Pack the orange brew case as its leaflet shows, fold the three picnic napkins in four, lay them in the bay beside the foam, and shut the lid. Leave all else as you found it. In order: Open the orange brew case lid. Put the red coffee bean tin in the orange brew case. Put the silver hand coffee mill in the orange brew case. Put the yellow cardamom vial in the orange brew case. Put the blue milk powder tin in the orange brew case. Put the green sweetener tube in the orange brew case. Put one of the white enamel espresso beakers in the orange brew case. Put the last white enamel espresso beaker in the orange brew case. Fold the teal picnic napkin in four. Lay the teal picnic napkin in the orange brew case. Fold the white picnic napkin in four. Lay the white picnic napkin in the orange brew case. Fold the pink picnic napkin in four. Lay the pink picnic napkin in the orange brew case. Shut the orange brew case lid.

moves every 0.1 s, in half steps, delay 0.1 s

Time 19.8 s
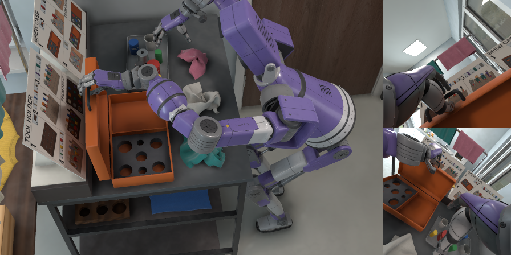C554 R482854604500600500401500487096t515488623i523605624m505606625r487568617e517843672 L410853546426566490566575508029t515474624i521430626m504430625r488430622e510848495

Rr503471453 Lt500517501
Rr501495471
Rr500500490 Lt500518502
Rr500501495
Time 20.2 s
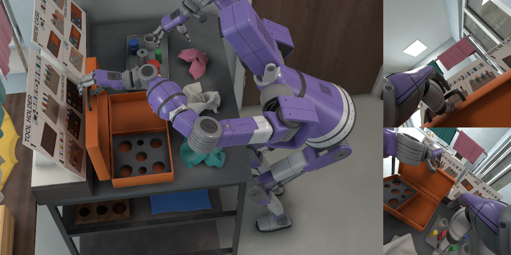C554 R482854604500600500401500487096t515488623i524605624m506606625r490540568e517843672 L410853546426566490566575508030t515475624i521430626m504430625r488430622e510848495

Rt500505501i500492501m500494500r500500498 L499508501
Rt500511501m500489500 L499498501t500518501
Rt500508501i500493501m500488500 L509484503
Rt500506500i500495500m500495500 L526472505
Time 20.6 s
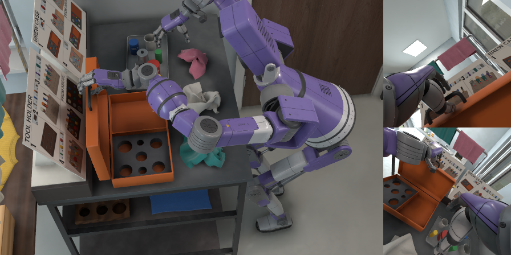C554 R481854604500600500401500487085t515497624i524597625m506597625r490540566e517843672 L410851546426567490566575509037t515482625i521430626m504430625r488430622e510847495

R496506504t500501500i500499500 L548458504500500500500
R490516510t500511501i500495500m500496500r500500499 L571446500t500497500e527464474
R486524517t500503500i500499500m500498500r500500501 L577454485501504496500t500487500e534470458
R485526519t500510501i500496501m500495500r500500499 L569478461501510487500t500486499e536500435
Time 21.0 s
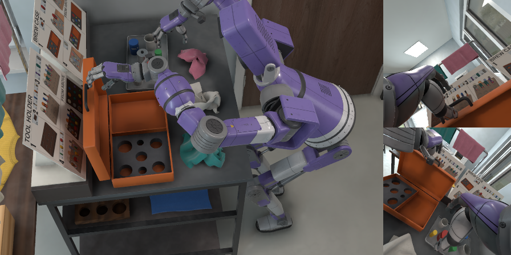C554 R480857606500600500401500487074t515504625i524593626m506593625r490540566e518845674 L423841546426567491566574508042t515487625i521430626m504430625r488430622e515841489

R484528518t500497500i500500499m501500500r500500501 L555498439499516480500t500490499e541514424
R482528516i500500499 L549506433498518479500t500495499e550512423
R482528519t500495499i500501499m500502500 L552504433499518480500e556508429
R485526519 L553504435501518479500e552522433
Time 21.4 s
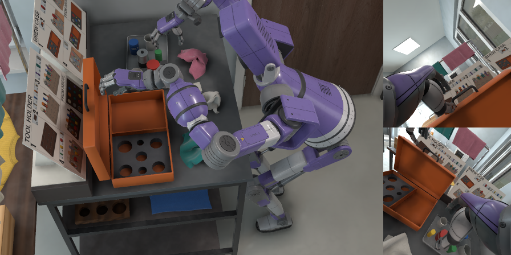C554 R476862610500600500401500487076t515501625i524593625m507592625r490540566e520849677 L434842534435576499576565499032t515477624i521430626m504430625r488430622e525844474

R484528518 L552504433501518479500e548528440
R482526516 L550506435501518479500
R484528518 L547512435498520479500
R485526519 L543520433495522482500
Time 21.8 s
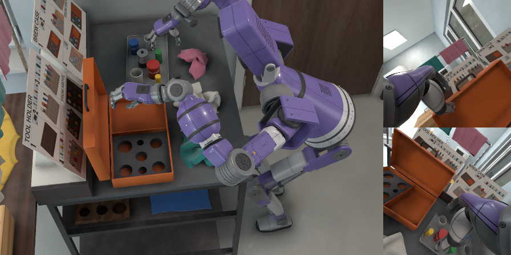C554 R473868614500600500401500487077t515501624i524593625m506593625r490540566e521853680 L446843520447585507584553488032t515477624i521430626m504430625r488430622e536849462

R485526519 L537530434494524483500
R482528519 L535534434494524483500
R482528519 L535534434492524482500
R484528518 L536534435492522485500
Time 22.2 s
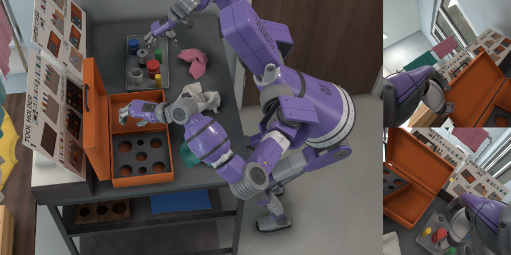C554 R470874617500600500401500487077t515501624i524593625m506593625r490540566e524857683 L454850507459591511586542471032t515477624i521430626m504430625r488430622e545855455

R484526518 L536534435492524485500e539514479
R484526518 L536534435492524485500
R484526518 L536532435494524483500
R484530520 L537536434492524482500
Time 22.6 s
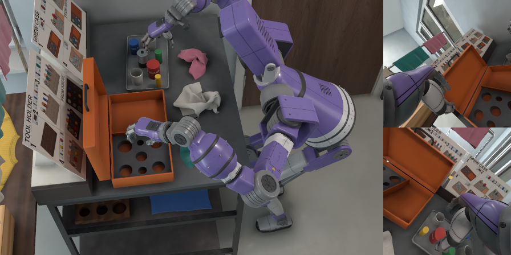C554 R466879621500600500401500487077t515501624i524593625m506593625r490540566e526860685 L462857494471595512584531455032t515477624i521430626m504430625r488430622e553858451

R485528519 L535534437491524483500
R484526518 L536534438492524485500
R484526518 L536534435492524485500
R482526519 L536534435492524485500
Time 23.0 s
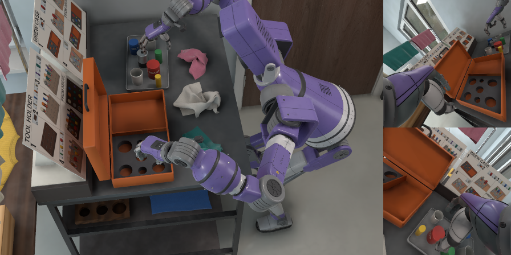C554 R463885625500600500401500487077t515501624i524593625m506593625r490540566e528863686 L470865480483598511577520440032t515477624i521430626m504430625r488430622e556861449

R482528519 L529540440491524483500
R484528518 L515550449487524485500
R485528519 L506558453484524485500
R484526518 L503560456485524486500e482500508
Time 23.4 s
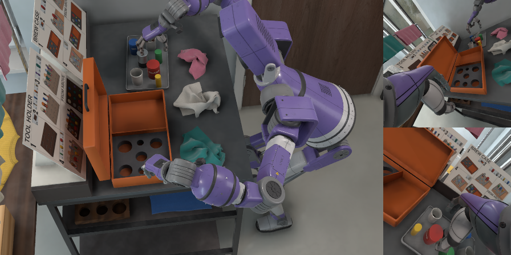C554 R459890629500600500401500487077t515501624i524593625m506593625r490540566e529865688 L475874469495600505567507426032t515477624i521430626m504430625r488430622e555863449

R486520515 L503548465488518489500
R493510507 L501524482
L501506496497502497500
hold
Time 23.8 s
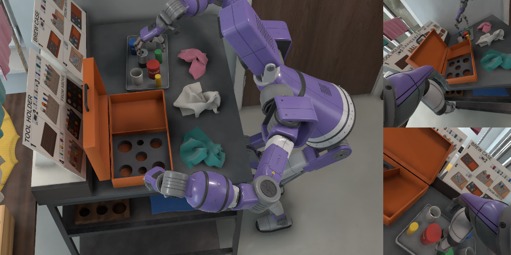C554 R458893631500600500401500487077t515501624i524593625m506593625r490540566e530866688 L476881464500600500561500420032t515477624i521430626m504430625r488430622e553863450

hold
R500526500500512500500t500506500i500494500m500495500
R500552500500524500500
R500566500500528500500m500495500
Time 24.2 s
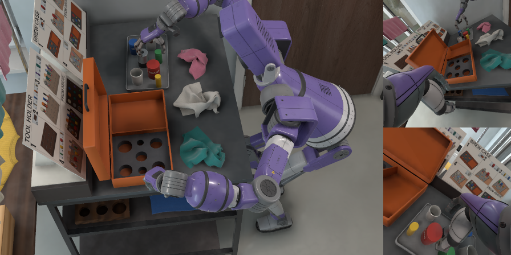C554 R458900631500600500400500498068t515505624i524588625m506589625r490540566e530867688 L475881464500600500561500421032t515477624i521430626m504430625r488430622e553863450

R500564500500526500500t500505501i500497501r500500499e494508497
R501562499500518500500t500501500i500500501
R500552500
R501540501t500498500i500501500
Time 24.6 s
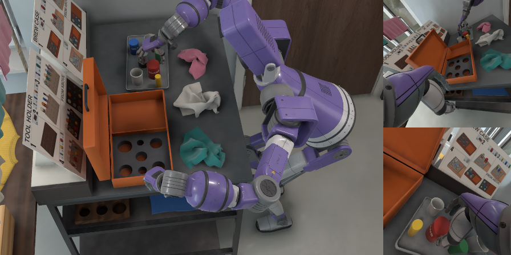C554 R458911630500600500400500508065t515507624i524587626m506588625r490540566e529870688 L475881464500600500561500421032t515477624i521430626m504430625r488430622e553863450

R500524500
R500512500
hold
hold
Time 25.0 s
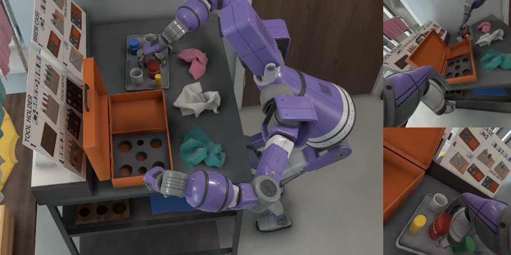C554 R458914631500600500400500508066t515506625i524588626m506588625r490540566e530871688 L475881464500600500561500421032t515477624i521430626m504430625r488430622e553863450

R500500500t500502500i500499500m500497500
Rt500504500i500497500m500495500
Rm500495500
Rt500504500i500496500m500495500
Rt500504500i500496500m500495500
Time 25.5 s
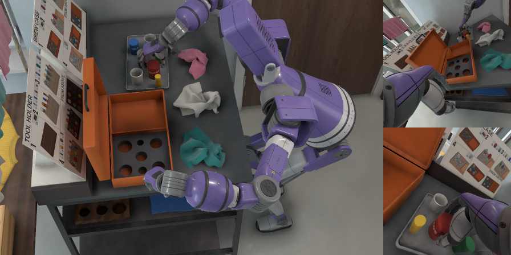C554 R458914631500600500400500508058t515510625i524584626m506582625r490540566e530871688 L475881464500600500561500421032t515477624i521430626m504430625r488430622e553863450

Ri500496500m500495500
Rt500504500i500496500m500495500
Rt500504500i500495500m501500500
Rt500499500i500495500m500501500
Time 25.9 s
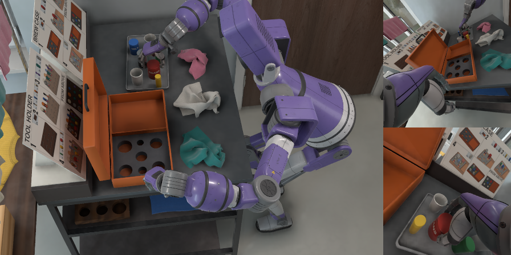C554 R458914631500600500400500508051t515513625i524579626m506579626r490540566e530871688 L475881464500600500561500421032t515477624i521430626m504430625r488430622e553863450

Ri500495500
Rt500504499i500498499m500496499
Rt501513498i499496499m500493498r500500498
Rt501520497i499494499m500491498r500500497
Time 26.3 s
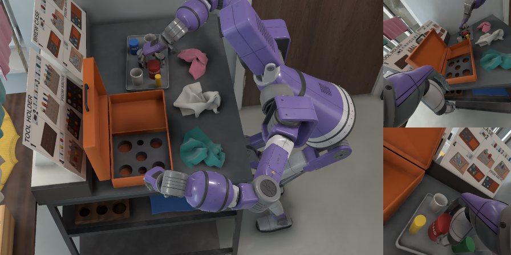C554 R458914631500600500400500508049t515513624i524578625m506578625r490540565e530871688 L475881464500600500561500421032t515477624i521430626m504430625r488430622e553863450

Ri499492499
Rt501518498i499490499m500490498r500500497
Rr500500497
hold
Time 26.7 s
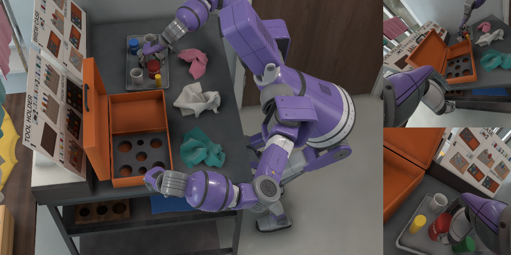C554 R458914631500600500400500508047t516514624i524577625m506577625r490540561e530871688 L475881464500600500561500421032t515477624i521430626m504430625r488430622e553863450

Ri499491499r500501497
hold
hold
R500484500t500518497r500501498
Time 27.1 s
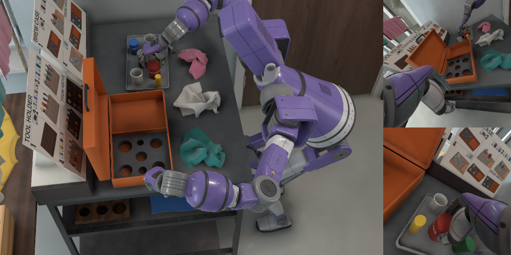C554 R458914631500600500400500508047t516514624i524577626m506577625r490541558e530871688 L475881464500600500561500421032t515477624i521430626m504430625r488430622e553863450

R500468500
R500444500
R500426497r500501499
R498414484500494500500
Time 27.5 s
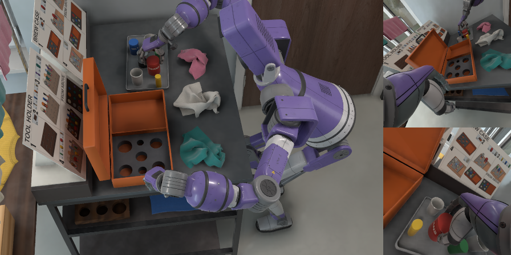C554 R458904630500600500400500508047t515514624i524577626m506577625r490542557e529868687 L475881464500600500561500421032t515477624i521430626m504430625r488430622e553863450

R495416468500488500500
R488444451500486500500e462472473 Le499500501
R485468437500486500500
R484482430500484500500
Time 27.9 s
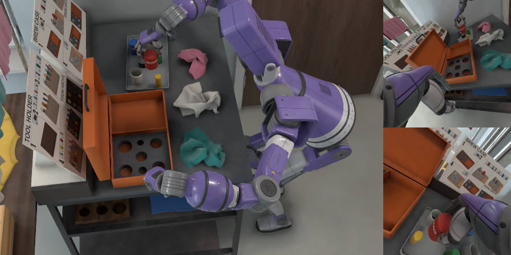C554 R456891621500600500400500499047t515514624i524577626m506577625r490543556e521863682 L475881464500600500561499421032t515477624i521430626m504430625r488430622e553863450

R483484427500484500500
R485490426500486500500
R485498423500488500500
R482502423500488500500
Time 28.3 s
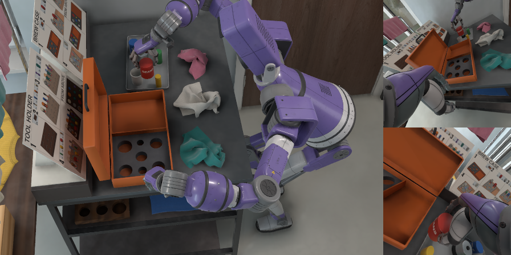C554 R452889606500600500401500489047t515514624i524577626m506577625r490543556e511861673 L475881464500600500561500421032t515477624i521430626m504430625r488430622e553863450

R482502423500488500500e459490450
R483502421499488501500e460490449
R483502421499488501500e463490446
R483504421500488500500
